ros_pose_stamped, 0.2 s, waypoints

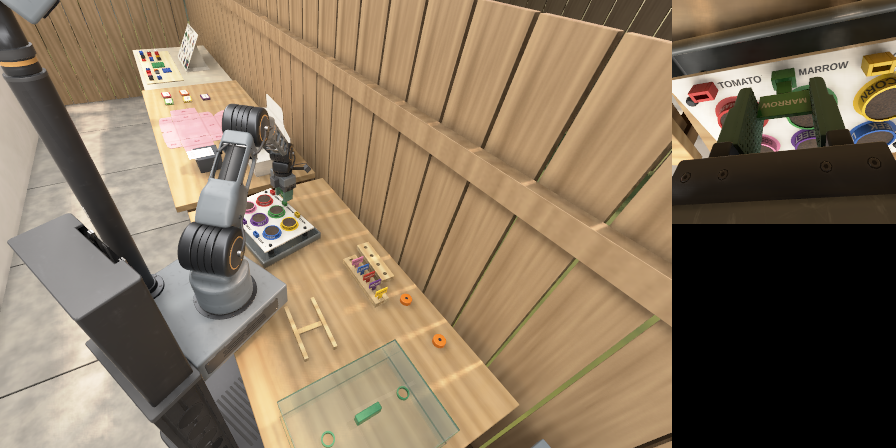R 526 234 910, 0 0 -100, -23 -97 0, 44. Base. Camera -200 -493 1691, 62 40 -67, 59 -80 6
pose: {position: {x: 0.5261, y: 0.2338, z: 0.9103}, orientation: {x: 0.993, y: -0.117, z: -0.001, w: 0.001}}
gripper: {position: 0.0436}
base: {forward: 0.0000, left: 0.0000, turn_left: 0.000}

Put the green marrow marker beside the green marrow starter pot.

gripper: {position: 0.0576}
base: {forward: 0.0001, left: 0.0000, turn_left: 0.000}
